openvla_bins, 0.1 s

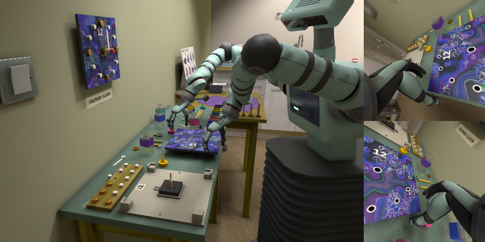R -11 20 1077, 1 94 34, -85 18 -49, 62, tips 13 2 105, 18 77 105, 3 76 105. L 118 88 878, 1 94 34, 85 -18 49, 62, tips 13 -2 105, 18 -77 106, 3 -76 105. Base. Camera 430, -1 -94 -34

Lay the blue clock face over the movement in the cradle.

128 130 129 128 128 128 197 128 128 128 128 128 128 128 128 128 128 130 129 128 128 128 198 128 128 128 128 128 128 128 128 128 128 128 128
